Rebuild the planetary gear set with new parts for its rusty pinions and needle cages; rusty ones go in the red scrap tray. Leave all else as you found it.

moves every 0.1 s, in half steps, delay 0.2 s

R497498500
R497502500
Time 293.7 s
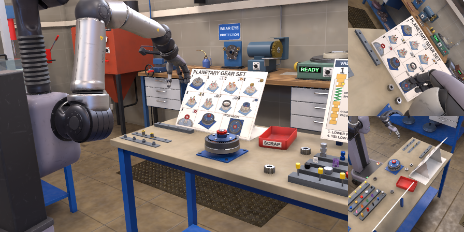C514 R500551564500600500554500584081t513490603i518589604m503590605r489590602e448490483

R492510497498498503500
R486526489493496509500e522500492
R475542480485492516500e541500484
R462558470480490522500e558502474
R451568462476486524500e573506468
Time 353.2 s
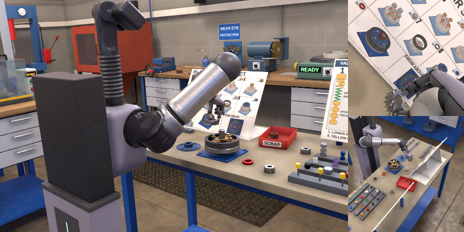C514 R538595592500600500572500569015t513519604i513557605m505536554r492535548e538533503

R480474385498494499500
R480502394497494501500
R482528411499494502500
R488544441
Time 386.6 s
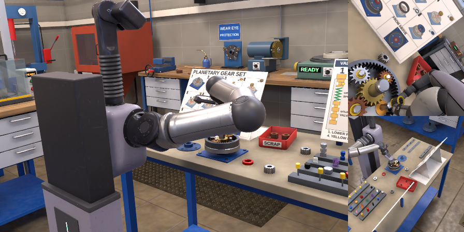C514 R547595549500600499567500574004t513528604i513551606m505538552r492536547e543557457

R500514500
R499514502
hold
hold
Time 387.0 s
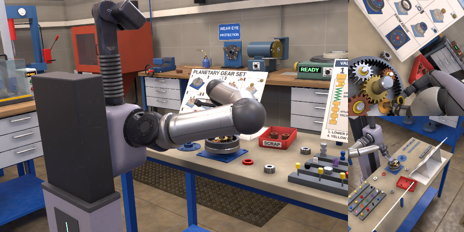C514 R547598549500600499567501574004t513528604i513551606m505538552r492536547e543558457

hold
hold
R497510501
R497522501
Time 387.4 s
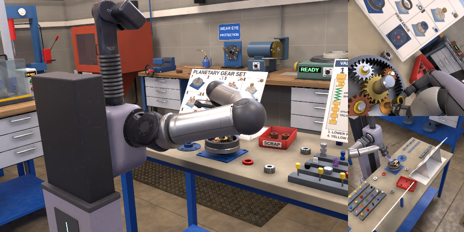C514 R547599549500600499567500574004t513528604i513551606m505538552r492536547e543558457

R498530499
R500530500
R499520502
hold
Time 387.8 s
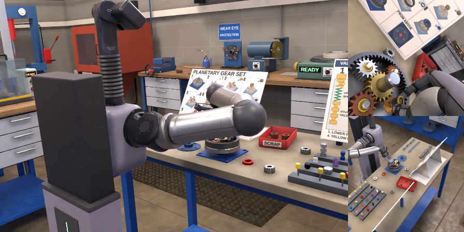C514 R547602549500600499567501574004t513528604i513551606m505538552r492536547e543559457

hold
hold
hold
Rt501506498i501493498
Rt500502499i500498499
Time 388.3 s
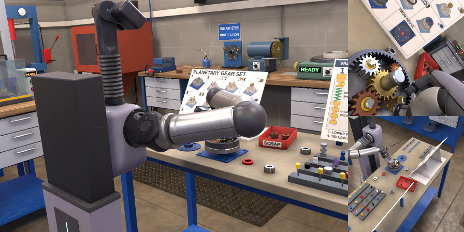C514 R547604549500600499567500574004t513528604i513551606m505538552r492536547e543560457

R500498500t500499500i500501500
Rt500498500i500502500
Rt500497500i500503500
Rt500496500i499504500
Rt500495500i499506500m500499504r500499504
Rm500498505
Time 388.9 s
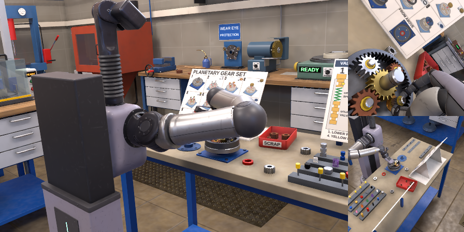C514 R547604549500600499567500574008t513525604i513553606m505538552r492536547e543560457

Rm500499504r500500505
Rm500498504r500499505
Rm500499503
R496498503m500499503r500499503
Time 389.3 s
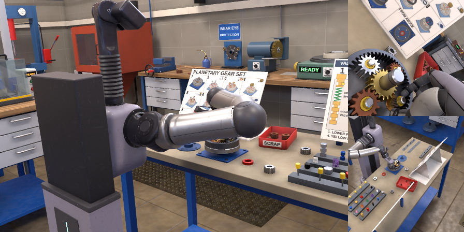C514 R547604549500600499567500574014t512521604i512559606m505536557r492535551e543560457

R495494504
R495480504m500500502
R496462503
R498446499m500501501
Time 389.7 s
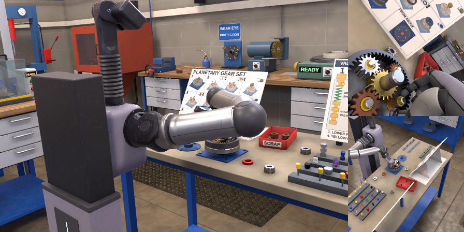C514 R547604549500600499567500574014t512520604i512559606m505535560r492534555e543560457

R501434498m500501501
R513430498
R528432499m500501501
R561452496
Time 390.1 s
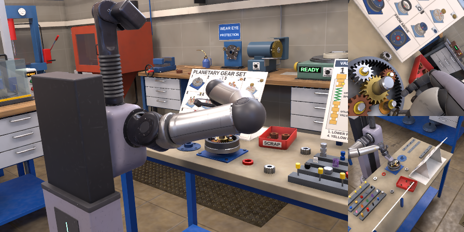C514 R547596549500600499567500574015t512520604i512559606m505535561r492534555e543557457

R592474493m500501501
R617498490
R627514489
R627522489
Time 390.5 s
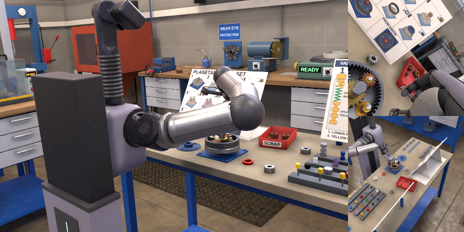C514 R555587548500600499567501574015t512520604i512559606m505536562r492534555e542556456

R627524489
R626524490
R626524490501502498500e515498531
R626526490
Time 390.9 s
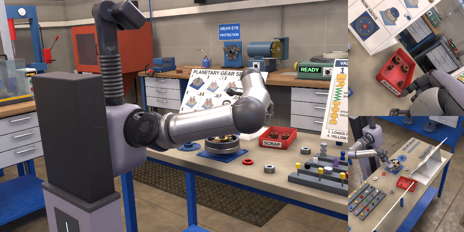C514 R577590547499600499567501574015t512520604i512559606m505537562r492534555e543558457

R624528489
R609540491
R591554492
R559558496
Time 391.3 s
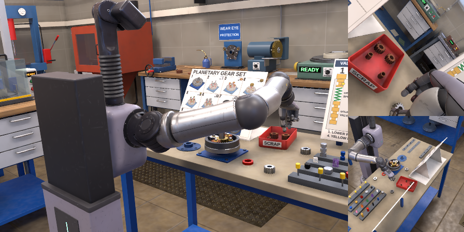C514 R599595545499600499567501574015t512520604i512559606m505537562r492534555e546557464

R530552498
R511534501
hold
hold
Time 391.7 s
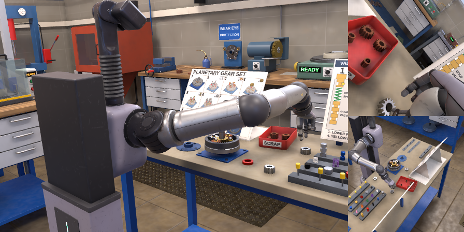C514 R611604544499600500567501574015t512520604i512559606m505537562r492534555e548557470

hold
hold
R498504499500494500500t500492500i500507500
R498510499500490500500t500491500i500508500
R498516499500486500500
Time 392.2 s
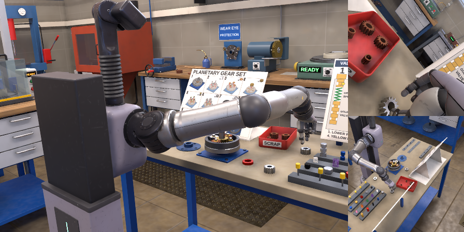C514 R612606544500600500568500574015t512520604i512559606m505537562r492534555e548558470

R497520501500484500500
R497524501
R497526501
R497526501
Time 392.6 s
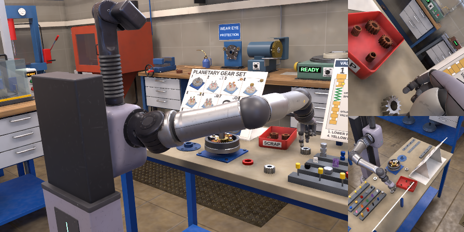C514 R612609544500600500562500578027t512512604i512567606m505537562r492534555e549559470

R497522501
R498516499
hold
hold
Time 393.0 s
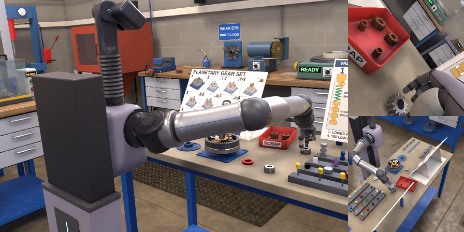C514 R612613544500600500560500580028t512512604i512567606m505537562r492534555e549561470

hold
Rt500505500i500495500
Rt500506500
Ri500494500
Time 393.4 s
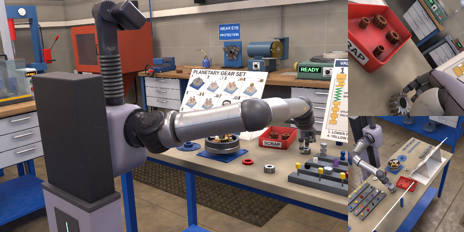C514 R612615544500600500560500580028t512512604i512567606m505537562r492534555e549561470

Rt500504500i500493500
Rt500504500i500493500
Rt500504500i500499500
Ri501495499
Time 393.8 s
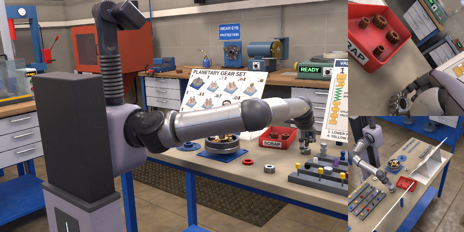C514 R612615544500600500560500580019t512517605i512560606m505537562r492534555e549561470

Rt501508498i502489497m500500498r500500498
Rt501513497i502484496m500500497
Rt501512497i502487496r500500497
R497494501t501507498i501493498m500500497
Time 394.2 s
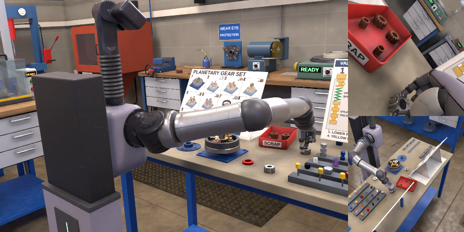C514 R612615544500600500560500580017t513518605i513558605m505537561r492534554e549561470

R497480501t501506499i501494499r500500498
R499462502m500500497r500500498
R497444501i500494499r500500498
R495432502m500500497r500500498
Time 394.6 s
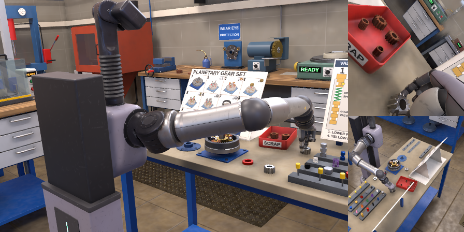C514 R612613544500600500560501580017t513518604i513558605m506537558r492534552e549561470

R481424501
R463424505t500508498i501492498r500501499e490488481
R433436507t500509498i501491498m500501499r500501499
R406450511500504500500t501511498i502489498m500501498r500501498
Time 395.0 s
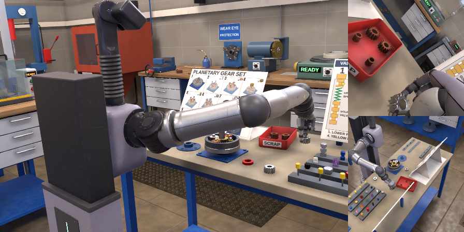C514 R610602544500600500560500580017t513518604i512558605m506537555r492534549e548558470

R385462511t501512498i502488497
R375468512500506500500t501513497i502487496r500501499
R371470512t501514497i502486496
R370472514500504500500t501515497i502485496
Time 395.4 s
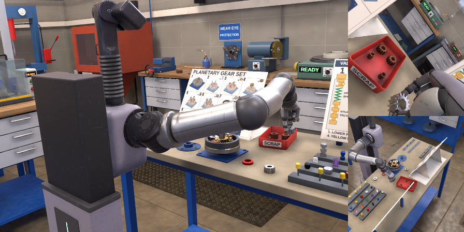C514 R595594545500600500562500579016t513519604i513557605m506538553r492535548e546557463

R370474514499504502500
R370474514499506502500r500500499
R370478514
R373486513499504502500
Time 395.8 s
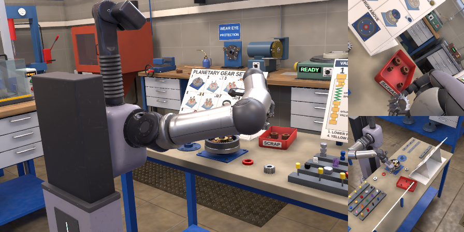C514 R573589547500600500564500577016t513519605i512557605m506538553r492536547e543558457

R381506513499504502500
R399528511499504502500e503492511
R433542507500504500500
R464544503
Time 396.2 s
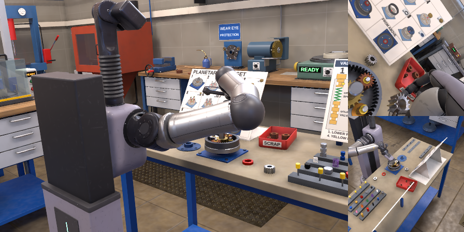C514 R552588549500600500566500575016t513519605i512557605m506538553r492536547e542556457

R486532501
R495516502499500502500
hold
hold
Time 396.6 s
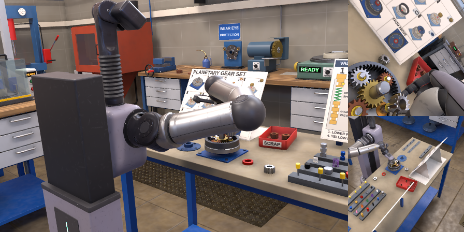C514 R546595550500600500567500574016t513519605i512557605m506538553r492536547e543556458

hold
R499506502499498497500
R499512502497496496500
R497518501
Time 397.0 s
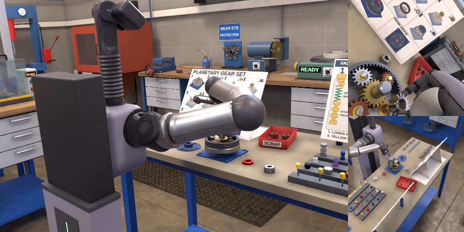C514 R546595550500600499567501574016t513519605i512557605m506538553r492536547e543556458

R497520501
R497520501
R499518502
R499512502
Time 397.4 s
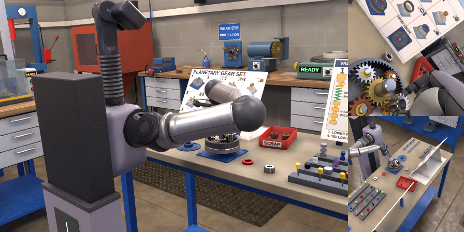C514 R546598550501600498566501575016t513519605i512557605m506538553r492536547e543557458

hold
hold
hold
R497506501
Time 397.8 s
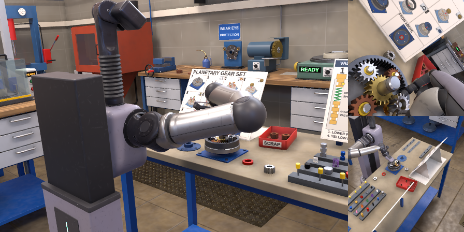C514 R546601550501600498566501575016t513519605i512557605m506538553r492536547e543557458

R497512501
R497518501
R499518502
R499512502
hold
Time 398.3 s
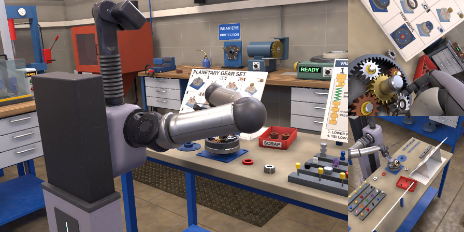C514 R546602550501600498566501575016t513519605i512557605m506538553r492536547e544558458

hold
hold
hold
hold
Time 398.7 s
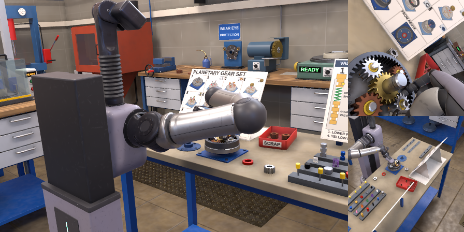C514 R546604550501600498566501575016t513519605i512557605m506538553r492536547e544558458

hold
Rt500509498i502491498
Rt500502500i500498500
Rt500499500i500501500
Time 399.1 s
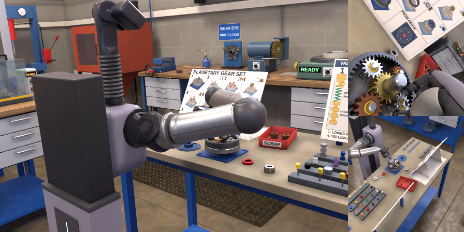C514 R546604550501600498566501575016t513519605i512557605m506538553r492536547e544558458

Rt500498500i500502500
Rt500497500i500503500
Rt500494500i500507500m500500501r500499501
Rt500495500m500499505r500499504
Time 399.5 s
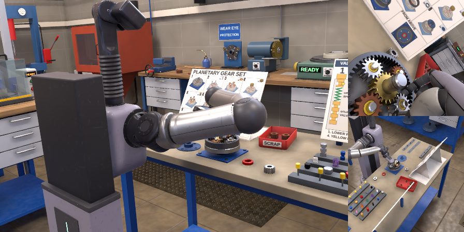C514 R546604550501600498566501575020t513516605i512559606m506538553r492536547e544558458

Rt500499500m500498506r500499505
Ri500501500m500499506r500500506
Rm500500505r500499505
hold
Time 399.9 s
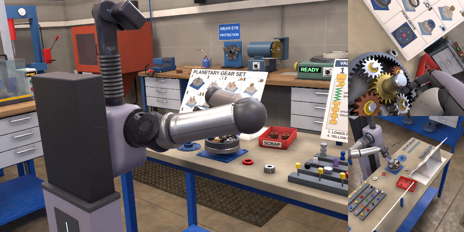C514 R546604550501600498566501575026t513512605i512566606m506536558r492535551e544558458

R500498500
R498490499r500500501
R498472499500498500500
R497452501
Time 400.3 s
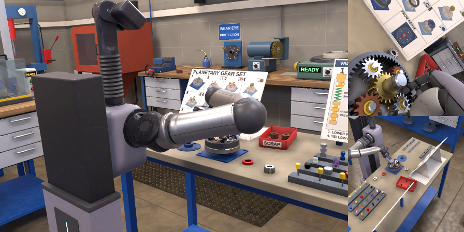C514 R546604550501600498566501575025t513513605i512566606m506536562r492534555e544558458

R499438502
R498432504502498501500
R500436509502492501500
R498448512501482503500
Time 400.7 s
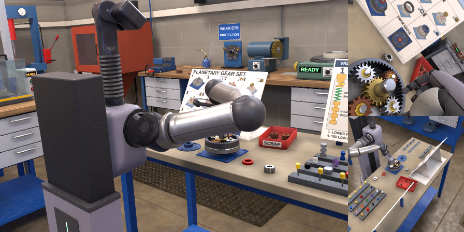C514 R546596550501600499565500576025t513513605i512566606m506537562r492534555e543557458

R498464517502468501500
R497478519500460500500
R499488520500454500500
R498492521500452500500
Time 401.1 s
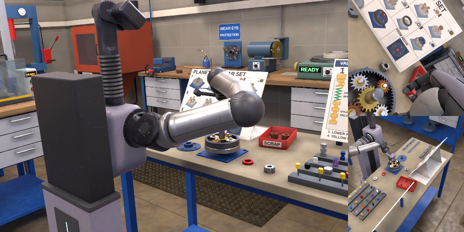C514 R546588552500600499555500583025t513513605i512566606m506537562r492534555e542554458

R498496524500452500500
R498498524500452500500
R498500521500452500500
R499500520502452501500
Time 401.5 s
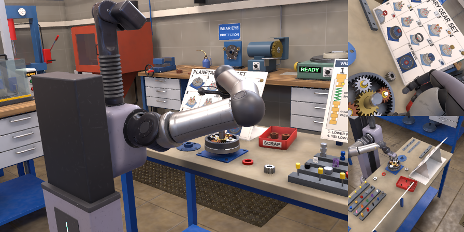C514 R546587556500600499530501595025t513513605i512566606m506537562r492534555e543554459

R498502517502452501500
R498504517500452500500
R499508515500450500500
R499510515501450498500
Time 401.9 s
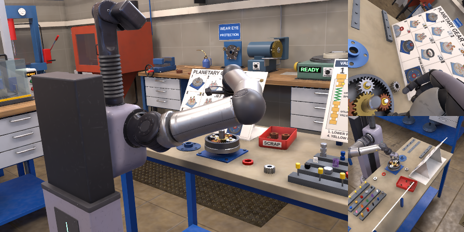C514 R545587559500600499502501600025t513513605i512566606m506537562r492534555e544553462

R498512512501450498500
R497514510500452500500
R498516508500452500500e513508527
R499518506500452500500e514514528
